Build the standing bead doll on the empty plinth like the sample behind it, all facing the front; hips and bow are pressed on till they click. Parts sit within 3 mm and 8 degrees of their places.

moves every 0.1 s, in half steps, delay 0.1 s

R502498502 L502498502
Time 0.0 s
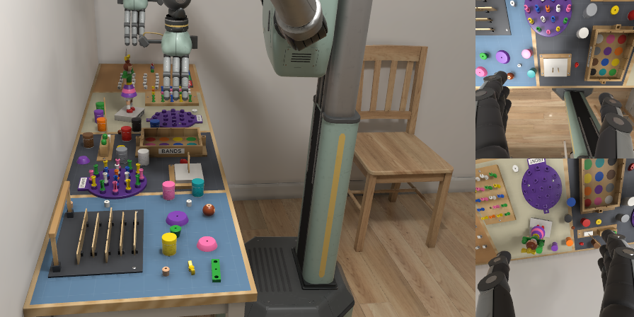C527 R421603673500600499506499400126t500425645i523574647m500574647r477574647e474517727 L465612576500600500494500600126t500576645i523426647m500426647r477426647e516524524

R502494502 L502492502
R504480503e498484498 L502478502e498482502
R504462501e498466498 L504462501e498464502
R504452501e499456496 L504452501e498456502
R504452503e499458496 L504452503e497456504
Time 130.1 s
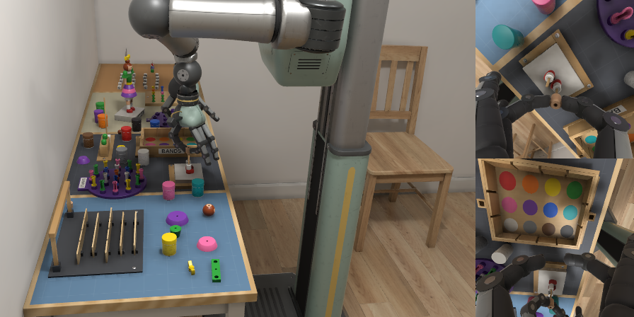C527 R465655618500600499595500531023t500479629i523601631m500519630r477601631e450550681 L473664580503600494415506552010t500516629i523419644m500488630r477422645e459557522

L502508498
L502508498
L502510498
L502510498
L502508498
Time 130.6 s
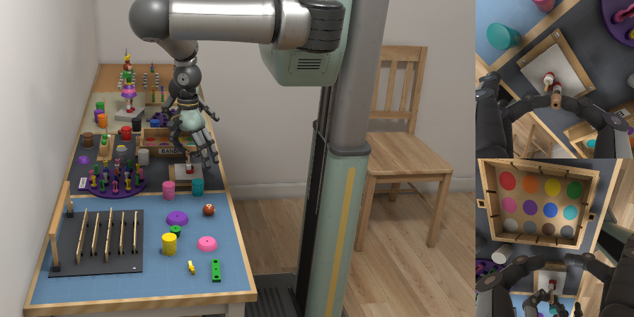C527 R465655618500600499595500531023t500479629i523601631m500519630r477601631e450550681 L473667580503600494415506553010t500516629i523419644m500488630r477422645e459559522

L502508498
L502508498
L502506498
hold
hold
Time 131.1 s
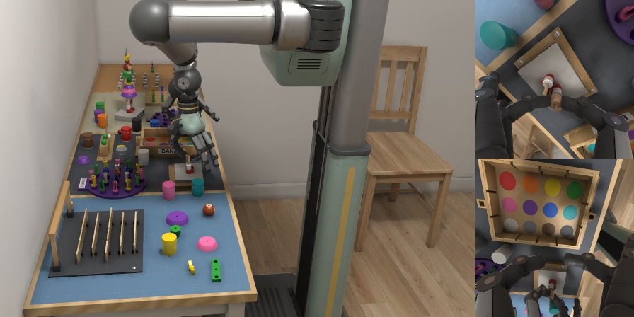C527 R465655618500600499595500531023t500479629i523601631m500519630r477601631e450550681 L473669580503600494415506552010t500516629i523419644m500488630r477422645e459560523

hold
L502498498500502500500t500498499m500503498
Lt500499500m500501500
Lt500501500m500499500
hold
Lt500502500m500499500
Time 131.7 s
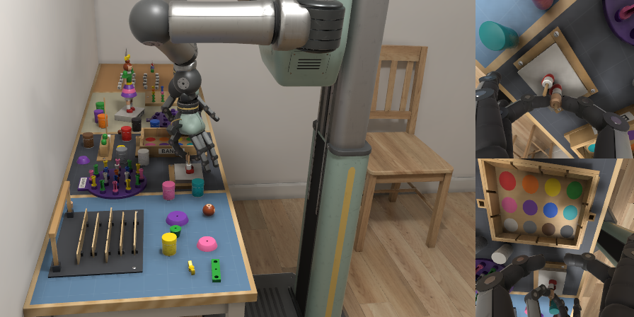C527 R465655618500600499595500531023t500479629i523601631m500519630r477601631e450550681 L473669580503600494415506553012t500517629i523419644m500487631r477422645e459560523

L502500498500498500500m500499500
Lt500505500m500495500
L502496498t500506500i500490494m500493500r500488494
L502482498502500500500t500505500i500485490r500483491
L502466498504500503500t500502500i500484489r500484490
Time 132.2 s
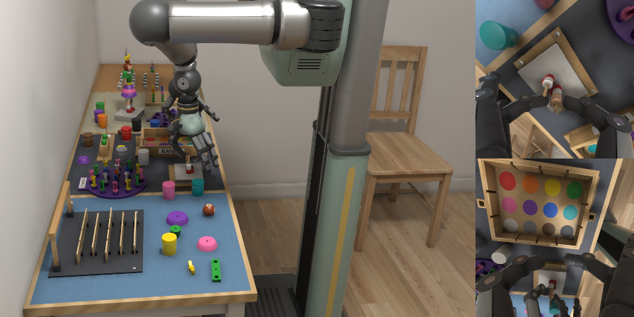C527 R465655618500600499595500531023t500479629i523601631m500519630r477601631e450550681 L473668580503600494415506553023t500522629i523412640m500481631r477413641e459559522

L502462498508500503500i500488491r500488491
L504468499510500503500i500491493
L503480496t500499500
L502492498502500502500
hold
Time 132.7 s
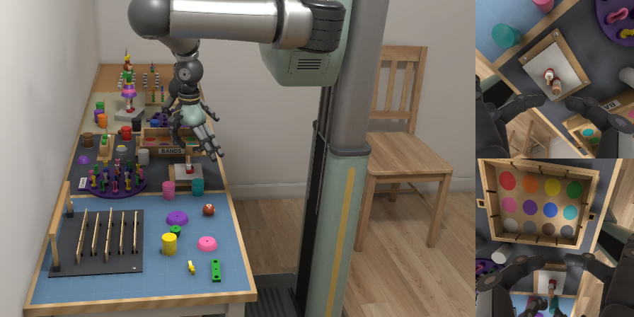C527 R465655618500600499595500531023t500479629i523601631m500519630r477601631e450550681 L473661580500600500415500553025t500522629i523398630m500480631r477406636e459555517

hold
Lr500491492
Lt500506507i500503503m500494506r500494496
Lt500520515i500512509m500477515r500501501
Lt500540517i500522514m500458516r500513508
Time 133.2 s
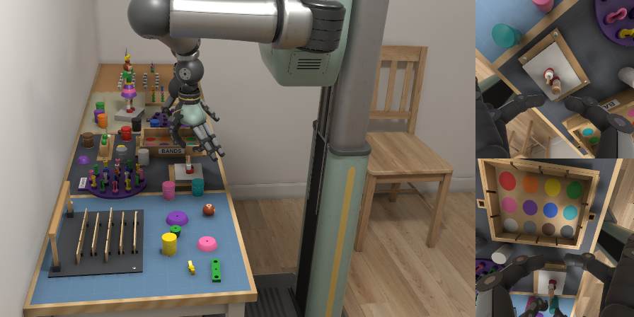C527 R465655618500600499595500531023t500479629i523601631m500519630r477601631e450550681 L473661580500600499415500553036t500527635i523401632m500473637r477402633e459555517

Lt500545511i500521513m500453509r500522512
Li500518509m500467502r500519510
Lt500522499r500513506
Lt500511498m500494499
hold
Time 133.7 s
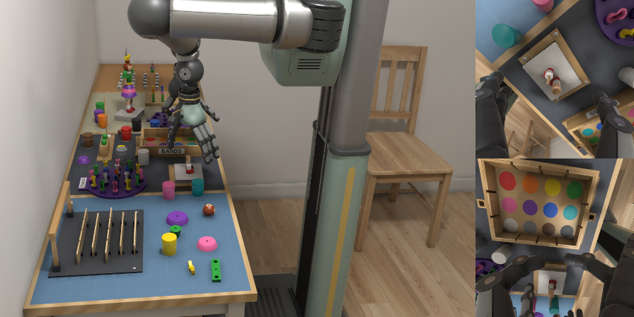C527 R465655618500600499595500531023t500479629i523601631m500519630r477601631e450550681 L473661580500600499415501553126t500572646i523424646m500427647r477424646e459555517

L502496498t500500499i500503500m500501499r500503500
L500488498t500495499i500506500m500506500r500506500
L500480498t500492500i500509501m500509500r500508500
L501476496500498500500t500490500i500510500m500510500r500510500
L499474494502494500500t500490500i500511500m500511500r500510500
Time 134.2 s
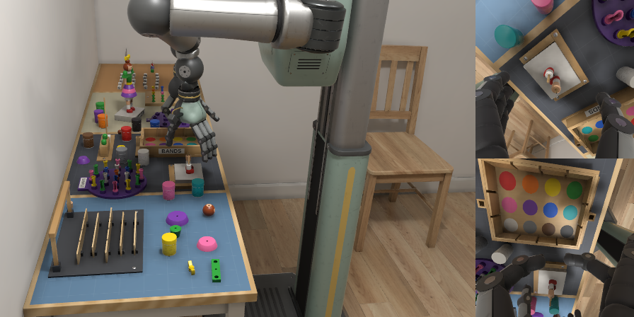C527 R465655618500600499595500531023t500479629i523601631m500519630r477601631e450550681 L473658579500600499415501552115t500567645i523434647m500435647r477434647e459553516

L494472487502486500500t500492500i500512500m500511500r500511500
L489472478502478500500t500493500i500511500m500511500r500511500
L483470474502472502500t500494499i500511500m500511500r500511500
L482472471502470502500t500494499i500512500m500511500r500511500
L474478468502464500500t500493499i500512500m500512500r500511500
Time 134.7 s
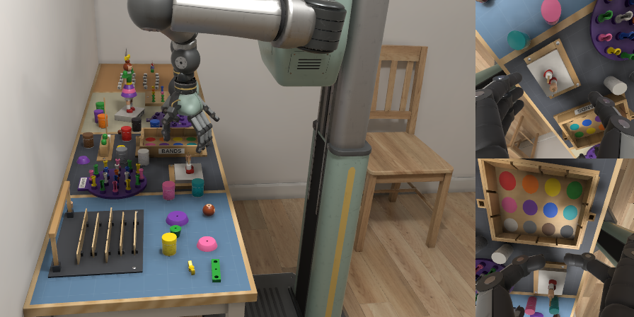C527 R465655618500600499595500531023t500479629i523601631m500519630r477601631e450550681 L469650574499600501406499533088t500557645i523451647m500451647r477450647e461548508

L467482463502460500500t500492500i500512500m500512500r500511500e514486456
L461482460502458502500t500491500i500512500m500512500r500512500
L457484460501456504500t500490500i500512500m500512500r500512500
L455488462501458504500t500490500i500512500m500512500r500512500
L451492461502460502500t500490500i500512500m500512500r500512500
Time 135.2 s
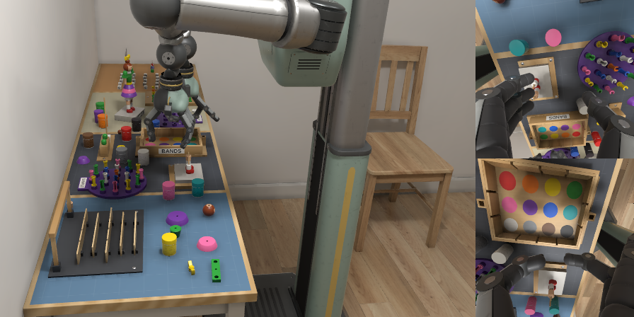C527 R465655618500600499595500531023t500479629i523601631m500519630r477601631e450550681 L459647565497600502400497497064t500547645i523466647m500466647r477465647e465546496

L449494461502460502500t500490500i500512500m500512500r500512500
L449494463502462502500t500489500i500505500m500506500r500511500
L446496464499464504500t500488500i500505500m500506500r500506500
L444498464499464504500t500488500i500504500r500504500
L446502466499466504500t500488500
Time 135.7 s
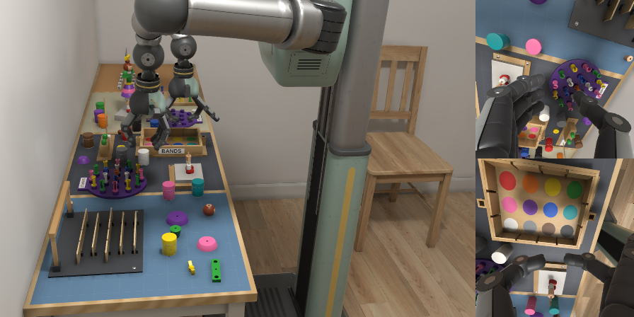C527 R465655617500600499595500531023t500479629i523601631m500519630r477601631e450550681 L444646555494600501408495461037t500533645i523478647m500479647r477479647e468547489

L444502466499468504500t500497500i500501500r500502500e503500494
L446504468500470502500t500494498i500505499m500504499r500505499
L446504470500470502500t500498500i500501500m500501500r500501500
L446506470499470504500t500495500
L444508470499472504500m500499500r500498500
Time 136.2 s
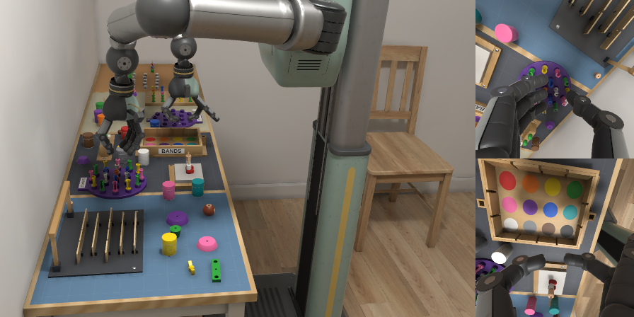C527 R465655618500600499595500531023t500479629i523601631m500519630r477601631e450550681 L426647545491600499426493433025t500524645i523482646m500482647r477482647e468548488

L444510470500474502500t500496499i500501499m500501499r500501499
L443512472500474502500t500498500i500499500m500499500r500499500
L449516475499476504500
L453518477497478504500
L453520477498478502500
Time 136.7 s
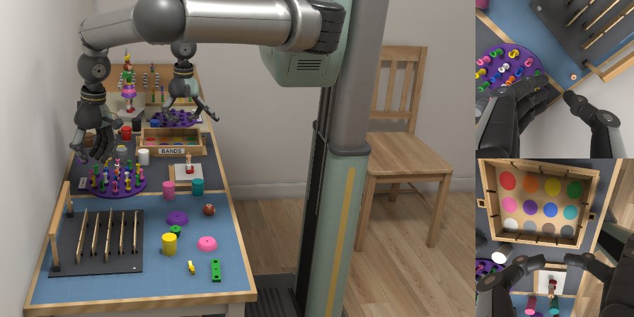C527 R465655618500600499595500531023t500479629i523601631m500519630r477601631e450550681 L412651538490599496442491419022t500521645i523482646m500481646r477481647e466553492

L458522480500482502500
L470526484500486502500
L479528489500490502500
L487530494500494502500e493516521
L493528495500496502500
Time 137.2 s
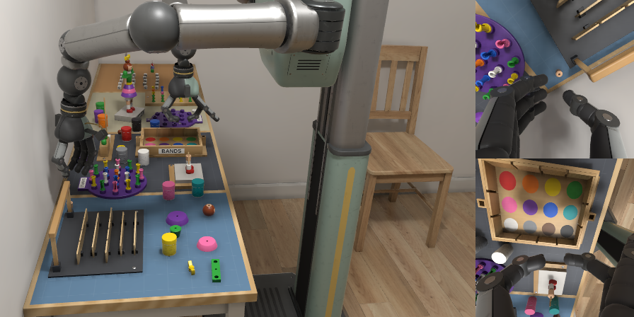C527 R465655618500600499595500531023t500479629i523601631m500519630r477601631e450549681 L402658534490599494454490412022t500521645i523481646m500481647r477481647e463558498

L496526497
L500524498
L502518500
L504516501
L502510498
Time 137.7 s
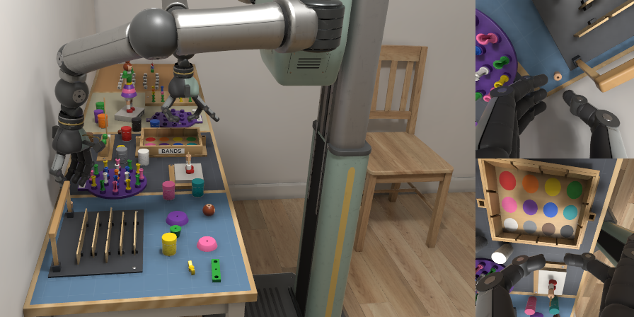C527 R465655618500600499595500531023t500479629i523601631m500519630r477601631e450549681 L401666534490599494455490411022t500521645i523481646m500481647r477481647e463562500

hold
hold
hold
hold
L501512492502500502500
L500526486504498503500
